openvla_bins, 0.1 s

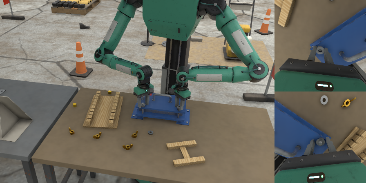R 35 74 1619, -1 85 53, -83 29 -48, 42. L 240 85 1581, -1 85 53, -57 -44 70, 27. Base. Camera 1879, 1 -85 -53

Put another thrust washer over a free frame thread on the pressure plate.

128 126 126 128 128 128 97 128 128 128 128 128 128 1 128 128 128
